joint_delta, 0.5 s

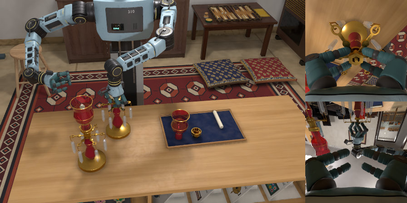R joints -32 69 7 98 -11 63 -26, 409 -290 257, 40 92 -1, -92 40 0, 24, tips 19 -20 109, 19 20 109, -19 20 109, -19 -20 109. L joints 83 -4 -97 58 -90 81 -85, 495 -70 177, -5 -2 -100, -83 -55 5, 21, tips 19 18 109, 19 -19 109, -19 -18 109, -19 18 109. Torso joints 732. Base. Camera 1660 -7 1118, -78 8 -62, 10 100 1

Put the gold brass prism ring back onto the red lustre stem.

R500500500500500500500499t500500500i500500500m500500500r500500500 L492501497499496489516485t500491494i502513492m502512492r502488491 B500500500
